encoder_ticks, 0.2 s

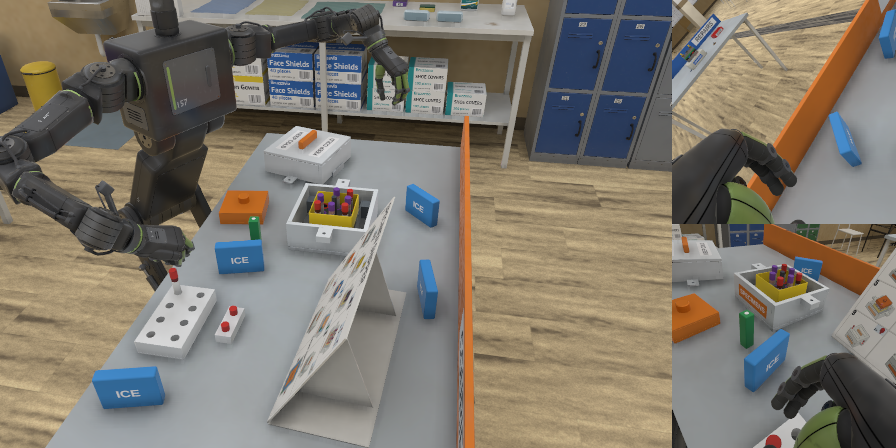R joints 67 70 -75 79 129 -81 -52, 405 -350 151, -42 22 -88, 47 88 0, 31, tips 15 24 124, 24 70 125, 7 70 125, -9 40 66, -21 39 60. L joints 84 81 -67 111 77 -74 30, 468 389 296, 0 0 -100, -100 0 0, 30, tips 15 -24 125, 23 -69 126, 6 -69 125, -10 -40 66, -22 -39 59. Torso joints 469. Base. Camera 1288 -823 865, -53 63 -57, 77 64 -1
2807,2847,1193,2942,3520,1123,1461,31,15,24,124,24,70,125,7,70,125,-9,40,66,-21,39,60,3004,2966,1286,3309,2920,1204,2393,30,15,-24,125,23,-69,126,6,-69,125,-10,-40,66,-22,-39,59,469,0,0,2048

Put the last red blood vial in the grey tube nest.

2807,2857,1201,2991,3476,1143,1402,32,15,23,124,24,70,125,7,70,125,-9,40,66,-21,39,60,3004,2966,1286,3308,2920,1204,2393,30,15,-24,125,23,-69,126,6,-69,125,-10,-40,66,-22,-39,59,469,0,0,2048
